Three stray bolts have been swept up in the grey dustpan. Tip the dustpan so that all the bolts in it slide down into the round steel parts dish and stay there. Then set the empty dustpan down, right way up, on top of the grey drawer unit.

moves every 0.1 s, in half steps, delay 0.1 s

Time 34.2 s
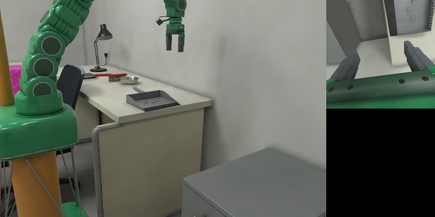C517 R515531602500600499445500584094e464443563

hold
R495500507501504497500
R487504518503512496500
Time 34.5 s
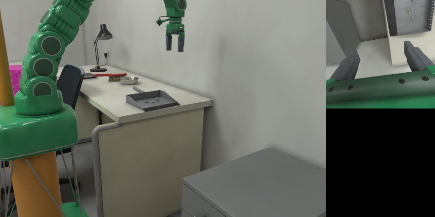C517 R515531602500600499446500584094e464443563

R473512534505522493500
R460520549505532488500
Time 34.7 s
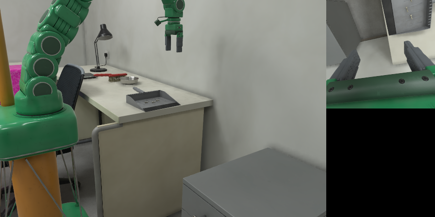C517 R513531605502600501451500587094e462443564

R451528563505542484500
R445534568506548481500
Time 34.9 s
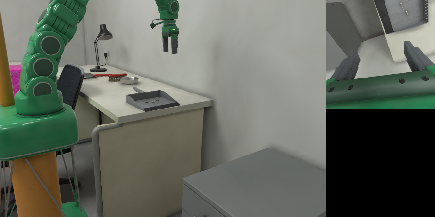C517 R508534611507600502463501593094e457442567

R441538570507548478500
R444540571505548479500
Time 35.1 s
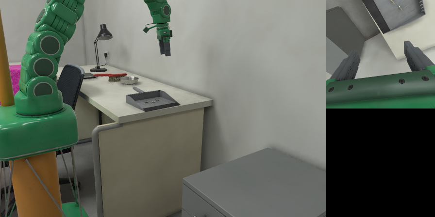C517 R502539618515599502480501598094e448444573

R445544568503548480500
R444548567501548479500
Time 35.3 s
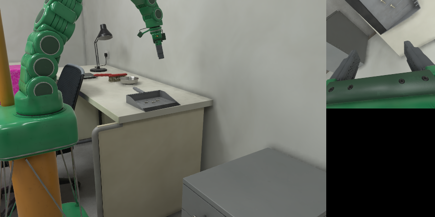C517 R496543626523597499498501600094e439447581

R445548564499546480500
R445552564497546481500
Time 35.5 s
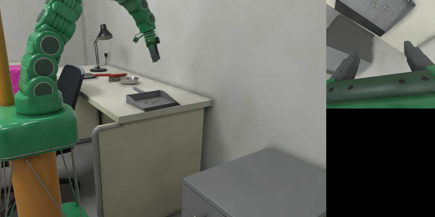C517 R490548632530595494516501599094e430453589

R448554560496544484500
R450556552495542487500
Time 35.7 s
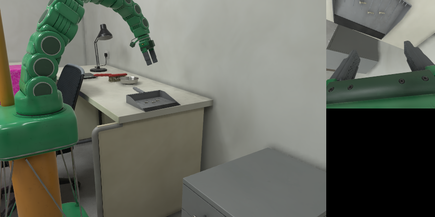C517 R484554639535593487533500595094e423460597

R456548550495538487500
R459546543495534489500
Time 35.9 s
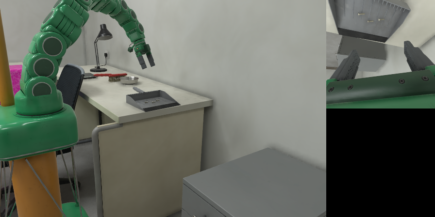C517 R479559645538590480546500589094e421469604

R464542536494530492500e514556554
R468544534492530493500e511552562
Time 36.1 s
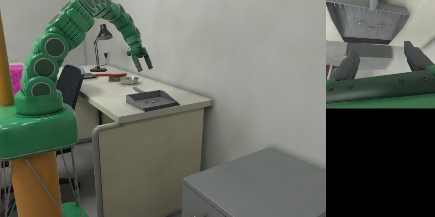C517 R474564649539588473557500582094e421477609

R468546534492528493500e506556564
R467548532494528492500e503562563
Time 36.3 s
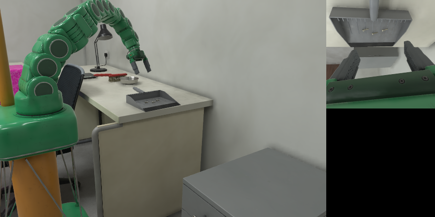C517 R471569653538586467565500576094e423482615

R467552532492526493500e497568564
R468558530492524493500e492572564
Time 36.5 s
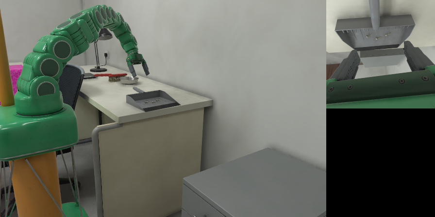C517 R467574657537584461573500568094e423489622

R472558521493520495500e488566556
R483546515495512496500e486544539
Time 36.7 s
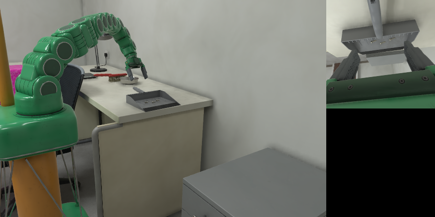C517 R464581659535582455579500562094e422496629

R492528506e489520522
R496512500500502500500
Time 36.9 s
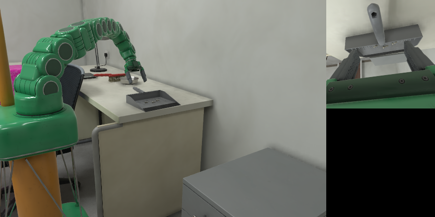C517 R462585661535581452581500559094e421502634

hold
R500500500
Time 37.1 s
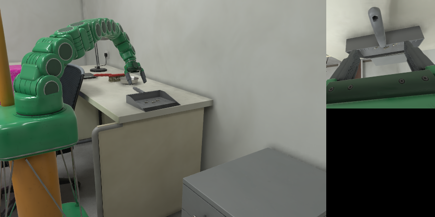C517 R462586661534581452581500558094e420503634

hold
R502504499500500500470
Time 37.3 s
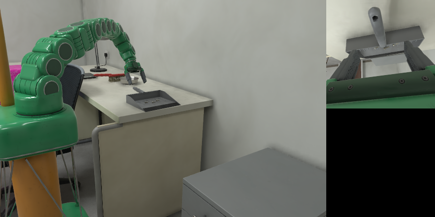C517 R462586661534581452581500558094e420502634

R506510495
R512520487
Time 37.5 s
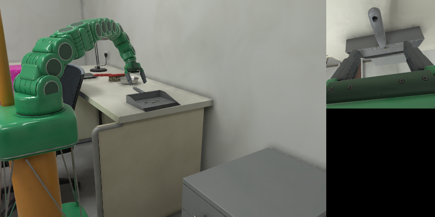C517 R462587661534581452581500558085e421503634

R517534480
R523546475
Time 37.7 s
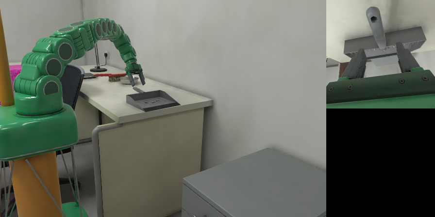C517 R464589659534581452581500558064e421503634

R526556467
R524554468
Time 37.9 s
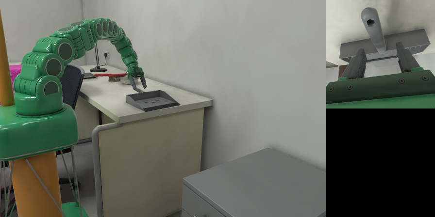C517 R466595656534581452581500558064e423505633

R519542475
R511528481
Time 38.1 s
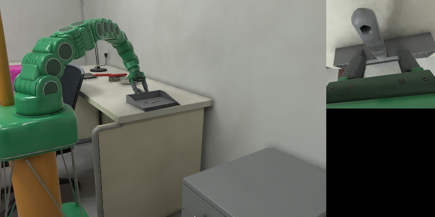C517 R469601653534581452581500558064e425507633

R508518489
R504508495
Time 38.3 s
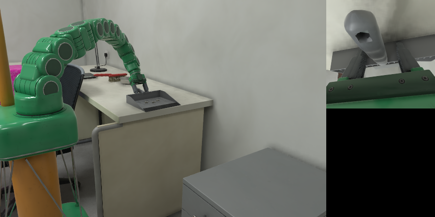C517 R470603651534581452581500558064e426508632

hold
R499500498500500500460
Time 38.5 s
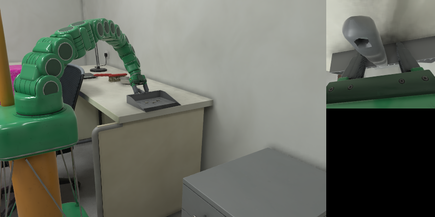C517 R470604651534581452581500558064e427509632

R500500500500500500460
R500500500500500500460
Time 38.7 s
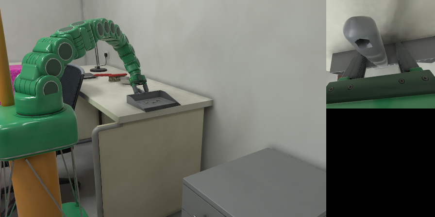C517 R470604650534581452581500558055e427509632

R500498500500500500460
R500498500500500500467
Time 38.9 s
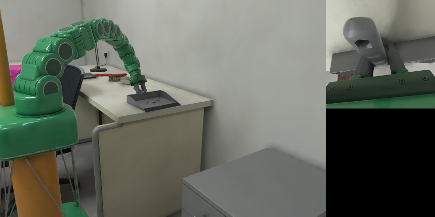C517 R470604650534581452581500558027e427509632

hold
hold
R500490500499500498500
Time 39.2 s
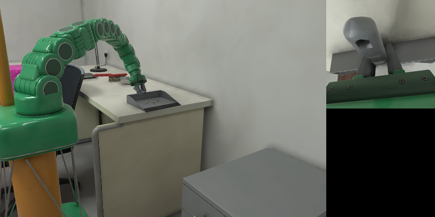C517 R470604650534581452581500558026e427509632

R500478500496500497500
R501458497494500496500
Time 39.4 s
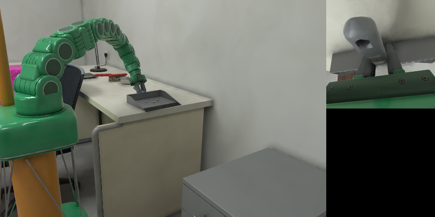C517 R470604650534581452581500558026e427508632

R501440497492500493500
R502432499492500493500
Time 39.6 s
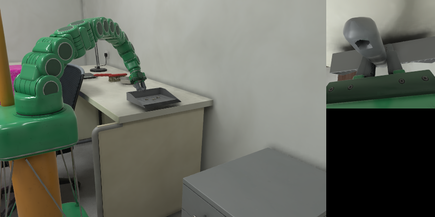C517 R471598650535579451581500558026e426507632

R500436500490500494500
R501450497491500496500
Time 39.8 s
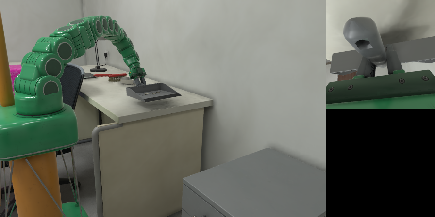C517 R471591650537577448582500558026e425503632

R502466499494498496500
R502480499
